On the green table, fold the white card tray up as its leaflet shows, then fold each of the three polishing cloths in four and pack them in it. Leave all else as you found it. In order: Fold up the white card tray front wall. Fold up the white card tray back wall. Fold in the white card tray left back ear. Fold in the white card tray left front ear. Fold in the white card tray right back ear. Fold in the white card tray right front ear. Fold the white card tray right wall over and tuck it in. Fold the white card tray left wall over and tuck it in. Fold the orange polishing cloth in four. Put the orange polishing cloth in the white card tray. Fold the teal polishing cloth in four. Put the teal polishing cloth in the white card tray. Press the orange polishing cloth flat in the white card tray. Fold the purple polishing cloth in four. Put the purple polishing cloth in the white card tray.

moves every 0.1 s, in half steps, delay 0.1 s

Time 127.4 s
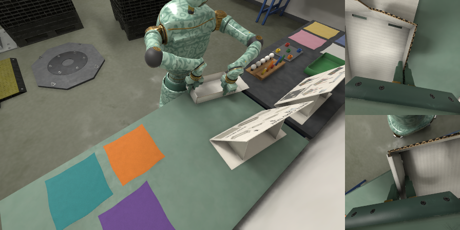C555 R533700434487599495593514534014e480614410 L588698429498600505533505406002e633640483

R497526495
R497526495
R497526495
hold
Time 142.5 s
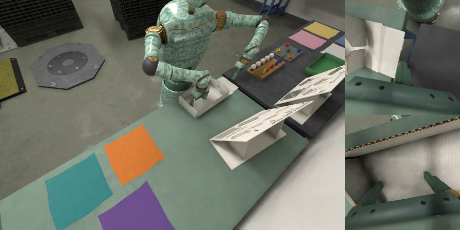C555 R544702413500600500579500561110e475625409 L613698467473594479574534558000e660634542

hold
hold
R500504500
R500508500
R499510503
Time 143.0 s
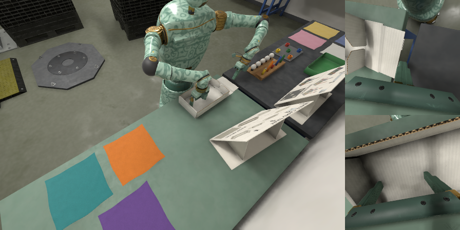C555 R544702413500600500579500561110e475625409 L613698467472594479574534557000e660634543

R499510503
R499512503
R498516501
hold
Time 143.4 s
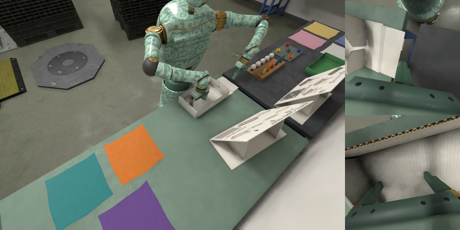C555 R545703413500600499579500561110e475626409 L613698467473594479574534557000e660634542

hold
L501504497
L501508497
L499510498
L498510497499500498500
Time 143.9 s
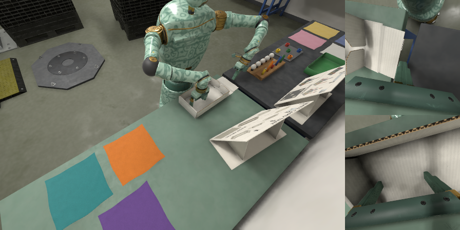C555 R545703413500600500579500561110e475626409 L613699467472594479574534557000e660634542

L498510497
L496510498
L498510497
L498510497
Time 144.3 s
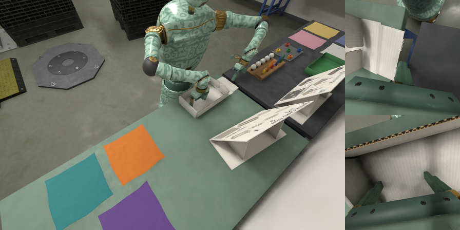C555 R545703413500600500579500561110e475626409 L612702467473594479575534557000e660635541

L498510497
L498512497
L499512498
L497510499
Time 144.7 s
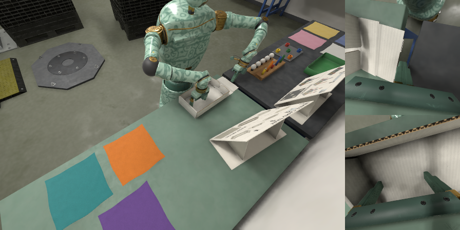C555 R545703413500600500579500561110e475626409 L612704466473594479575534557000e660636540

L498510497
L498512497
L498512497
hold
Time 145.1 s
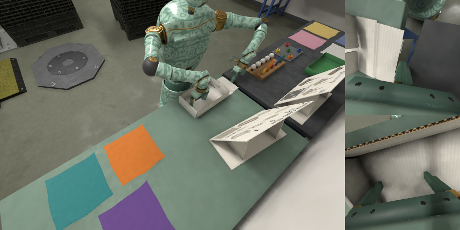C555 R545703413500600500579500561110e475626409 L611706466473594479575534557000e660637539

L499502498
hold
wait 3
L501500497
hold
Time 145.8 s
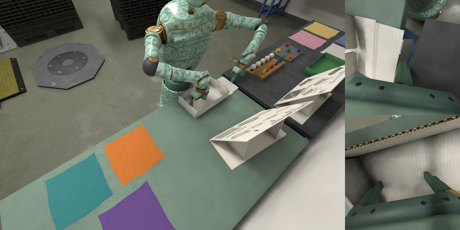C555 R545703413500600500579500561110e475626409 L611707466473594479575534557000e659638539

hold
hold
L498498497
L494496494
L494490494
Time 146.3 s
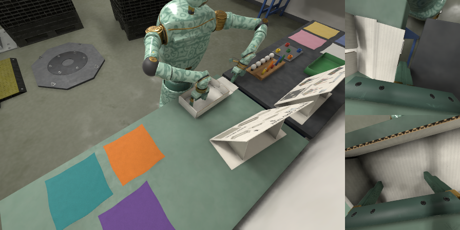C555 R545703413500600500579500561110e475626409 L611707465473594479574534557000e659638538

L495486496
L497478495
L494472494
L490466492
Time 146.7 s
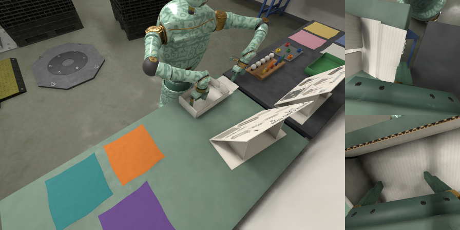C555 R545703413500600500579500561110e475626409 L610703465473594479575534557000e660637538

L489464490
L484460486
L479458482
L475456480
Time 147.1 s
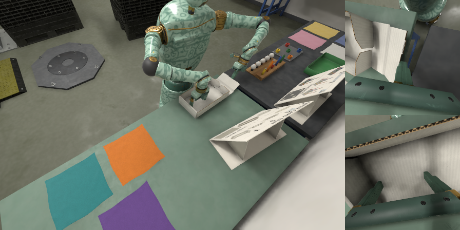C555 R545703413500600499579500561110e475626409 L608695463473594479575534557000e660634536

L472456478
L468460475502500499500
L467462474
L466466472502500496500
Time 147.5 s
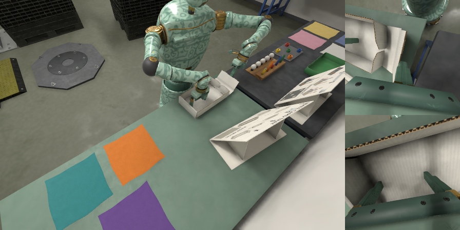C555 R545703413500600500579500561110e475626409 L603686459474594480575533558000e659630530

L466470472
L471478476502500496500
L477484482
L485492488502500499500
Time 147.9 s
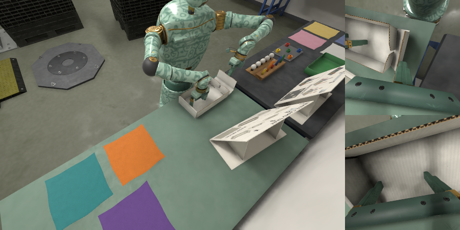C555 R545703413500600499579500561110e475626409 L596681454477596482576530558000e657625520

hold
hold
hold
L491498494502500499500
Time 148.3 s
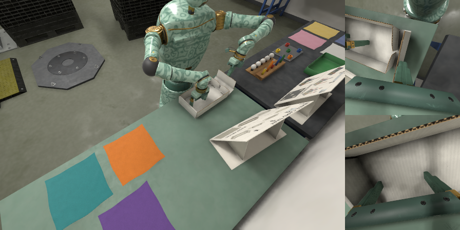C555 R545703413500600500579500561110e475626409 L595680453477596482576529558000e656624517

L481496488502500496500
L471492480
L464488473503502498500
L459490469
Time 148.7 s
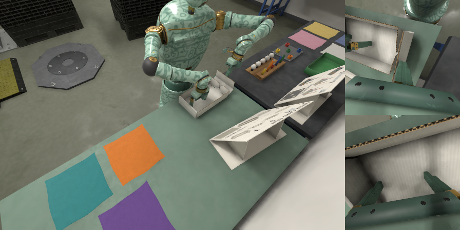C555 R545703413500600499579500561110e475626409 L591678450479596483576527559000e654622512

L460496471500500500534
L473504479
L484514486500500500539
L489520490
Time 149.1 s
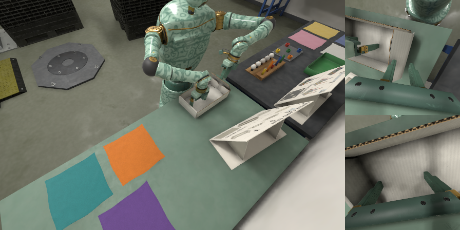C555 R545703413500600500579500561110e475626409 L584678445480597484577526559045e649620503

L488522489500500500507
L489522490
L493522493500500500503
L497524495
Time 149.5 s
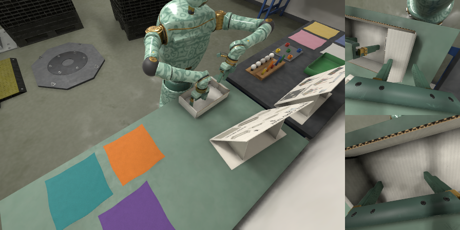C555 R545703413500600499579500561110e475626409 L581682443479597484577526559056e647622500

L499524498
L499524498
L498522497
L499514498
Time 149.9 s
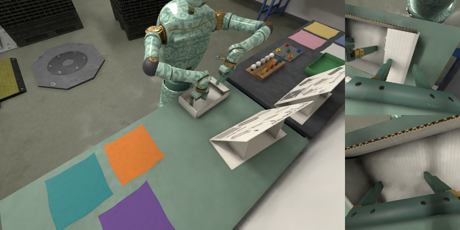C555 R545703413500600499579500561110e475626409 L581686443479596484577526559056e647625498

hold
hold
hold
L499504498502500499496
L499508498502500496500
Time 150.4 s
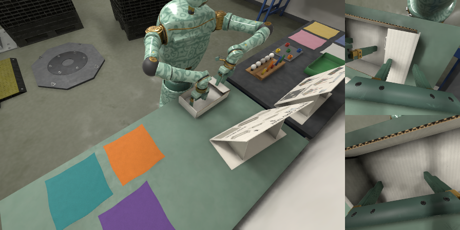C555 R545703413500600500579500561110e475626409 L581687443479596484577526559056e647626498

L498512497504500495497
L498512497506500494500
L499512498506500491500
L499512498506500491500
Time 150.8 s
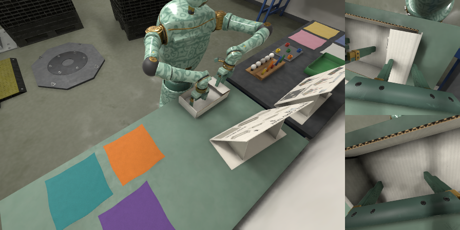C555 R545703413500600499579500561110e475626409 L580689442482597486577523559049e645626496

L498512497508500490500
L499512498508500490500
L499512498508500490496
L500514500510500489500
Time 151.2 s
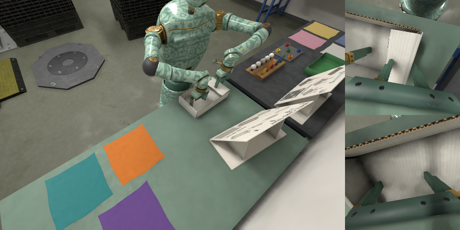C555 R545703413500600499579500561110e475626409 L580692442489599491579514560049e641624491

L502514499510500486500
L503514501510500486500
L503514501510500486500
L504514502510500486500
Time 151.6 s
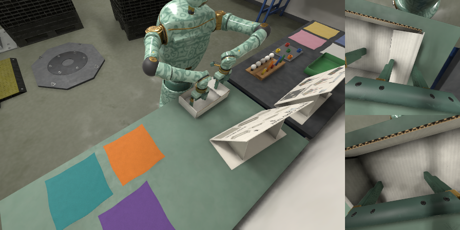C555 R545703413500600499579500561110e475626409 L580694442498600498579503561045e637622486

L504514502510500486497
L505514504510500486500
L505512504509500487500
L507512503508500490500
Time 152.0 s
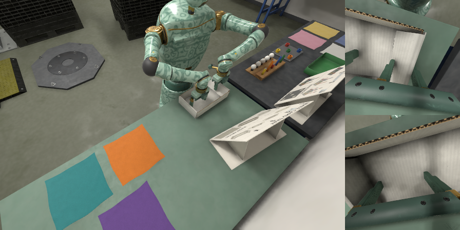C555 R545703413500600499579500561110e475626409 L580696443507600505579491561042e631621482

L507512503508500490500
hold
L503504501502500499497
hold
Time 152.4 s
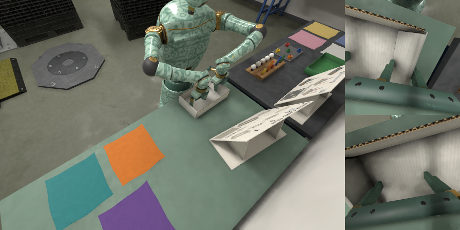C555 R545703413500600499579500561110e475626409 L581698443514599510578483560042e628620479

hold
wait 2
L503504501
L503506501501500497497
L503508501
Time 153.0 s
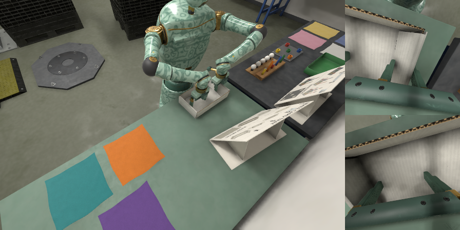C555 R545703413500600499579500561110e475626409 L582698443513599510578483560039e628620479

L503508501500500500490
L503508501500500500490
L504508502502500499490
hold
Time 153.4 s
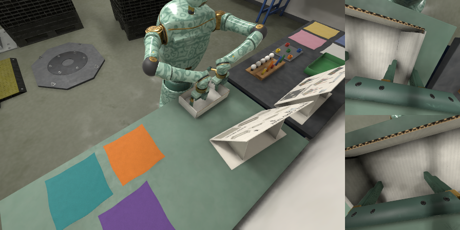C555 R545703413500600499579500561110e475626409 L582699444513599509578484560031e629621480

L505508504503500498490
L505508504503500498490
L506508506504500495490
L508508505506500494490
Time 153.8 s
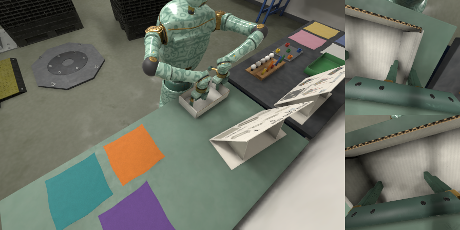C555 R545703413500600499579500561110e475626409 L582699444511599508578486560023e630621481

L508508505506500494490
L505508504504500495491
L504506502504500495493
L504506502504500495493
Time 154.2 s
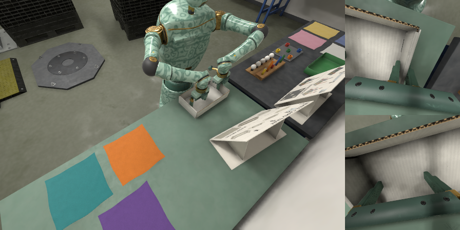C555 R545703413500600499579500561110e475626409 L583699445512599508578485560014e631621481

L504506502504500495493
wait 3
L505508504
L505512504
L505516504
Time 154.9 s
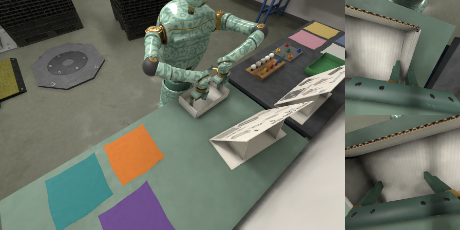C555 R545703413500600499579500561110e475626409 L583699445511599508578486560014e631621482

L505520504
L505524504
L505526504
L505530504
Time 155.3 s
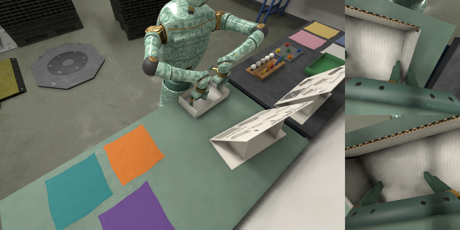C555 R545703413500600499579500561110e475626409 L583699445511599508579487560014e632621482

hold
L505532504507500493500
L505532504
L505532504
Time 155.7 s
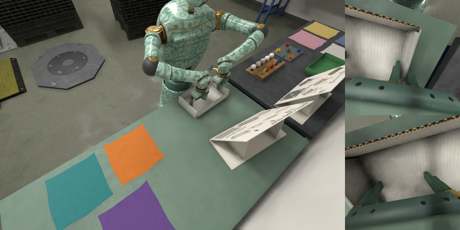C555 R545703413500600499579500561110e475626409 L583699445511599507579487560014e632621482

L505532504
L505532504
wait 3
L505522504
L505514504507500493510
L505506504507500493508
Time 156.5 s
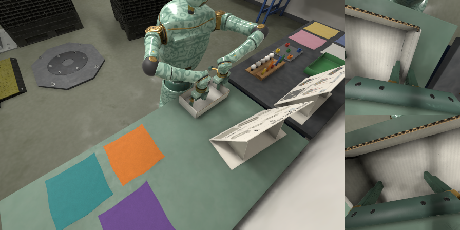C555 R545703413500600499579500561110e475626409 L583699445511599507579487560014e632622482

L504500502507500493520
L499488498
L497488499
L499494498
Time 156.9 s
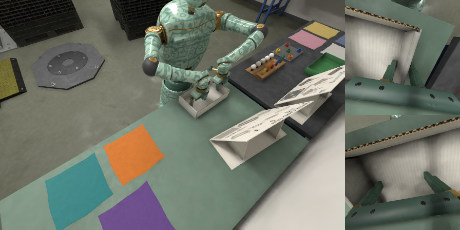C555 R545703413500600499579500561110e475626409 L584699445514599510578483560034e630620481

hold
hold
hold
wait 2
L499498498499500503500
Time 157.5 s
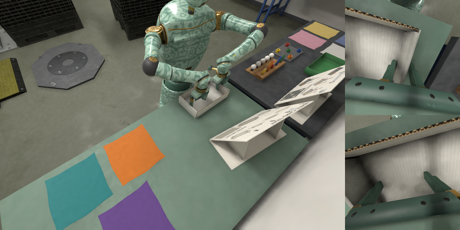C555 R545703413500600499579500561110e475626409 L584698445514598510578483560034e630619481

L497492499497500507500
L496488498494500509500
L497484495492500510503
L497482495493500511500
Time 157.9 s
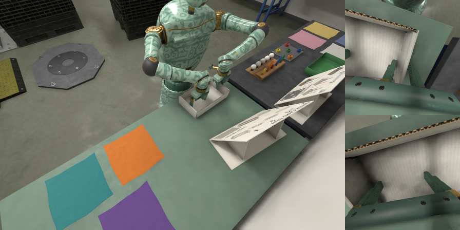C555 R545703413500600500579500561110e475626409 L583696445509599507579488560035e632619482

L495480496491500513500
L495476496491500513500
L495472496494500509500
L494468494
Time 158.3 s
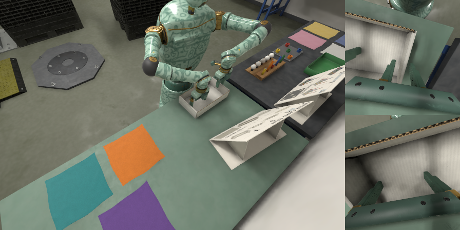C555 R545703413500600500579500561110e475626409 L582691444501600501579499561037e636619486

L490468492
L486480490
L484494486
L488504489
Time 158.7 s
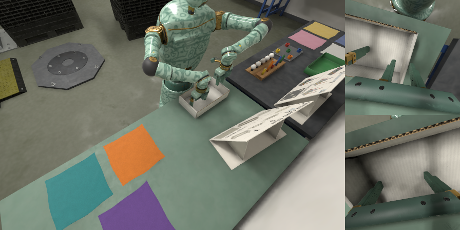C555 R545703413500600499579500561110e475626409 L580685442500600500579500561037e635615486

L492508495
L499508498
hold
hold
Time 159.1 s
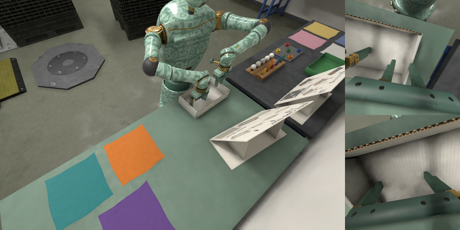C555 R545703413500600500579500561110e475626409 L578687441500600500579500561037e633616485

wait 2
L499504498
L499506498
L500506500
L500504500
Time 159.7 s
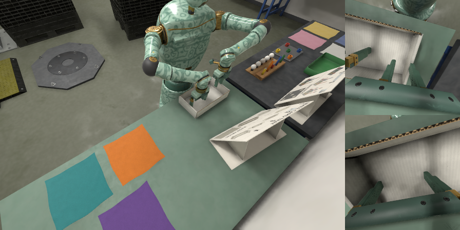C555 R545703413500600500579500561110e475626409 L578687441500600500579500561037e633616484

L500506500
L500508500
L502510499
L502512499
L502514499
L502516499
L502518499
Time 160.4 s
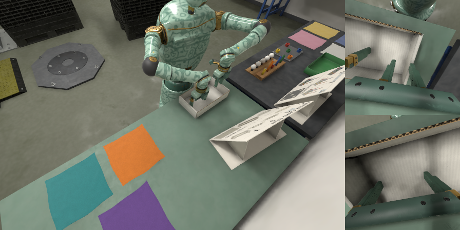C555 R545703413500600499579500561110e475626409 L578688441500600500579499561037e633616484

hold
L502518499
L502518499499500503500
hold
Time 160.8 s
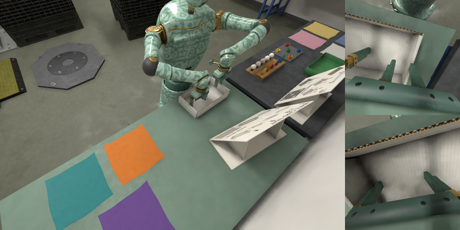C555 R545703413500600499579500561110e475626409 L578688441501600501579499561037e633616484

hold
hold
R499510503 L502510499
R499504503 L502502499498500501503
R499498503 L500486500
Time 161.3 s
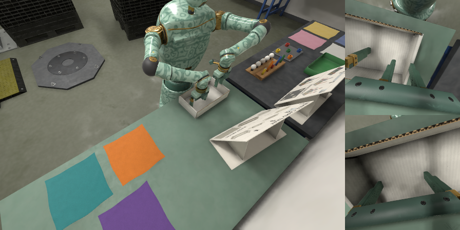C555 R545703413500600499579500561110e475626409 L578688441500600501579499561037e633616484

R498494501 L501470502498500501506
R498492501 L499452503
R501492502 L500448500
R501496502 L500466500
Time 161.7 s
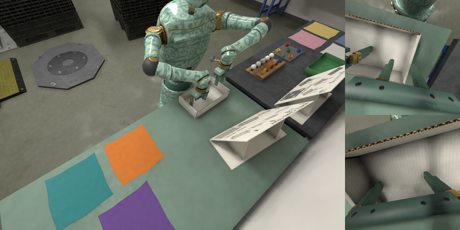C555 R544702413500600500579500561110e475625409 L578682441500600500579500561046e633612486

hold
hold
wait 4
L499500503
hold
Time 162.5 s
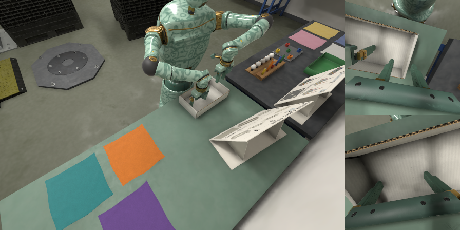C555 R545702413500600500579500561110e475625409 L578678441500600500579500561046e633610486

hold
hold
R496500498 L501494502
R492500495 L507486503500502500504
R491500494 L510478505500504500500
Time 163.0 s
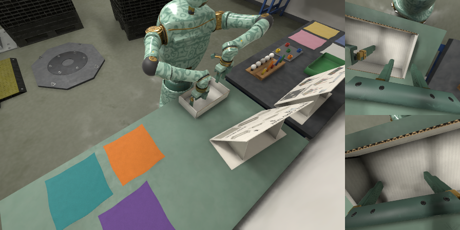C555 R544702412500600500579500561110e475625409 L578677441500600500579500561046e633609487

R491500494 L514474508500504500500
R490500495 L515470509500506500500
R489500493 L517464508500506500505
R485498491 L518462510500506500500
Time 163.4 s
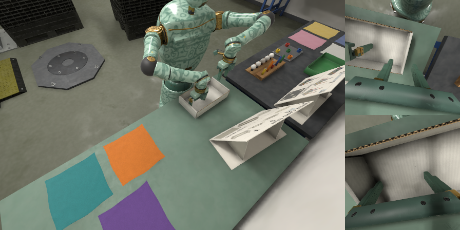C555 R542702411500600500579500561110e473625409 L581672442500600500581500558050e635606490

R480498487 L520464509501504502500
R474500481 L518464510502504499500e511492517
R468500475 L517464508502506499505e507490515
R463500471 L517464508500506500500
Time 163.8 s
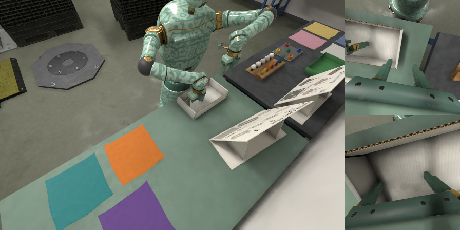C555 R538702408500600500579500561110e469626409 L586664444499600500583501555055e638603494

R458498467 L517462508500504500503
R455500467 L520464509500504500500
R453500466 L520464509500506500500
R451500464 L518464510502506499500
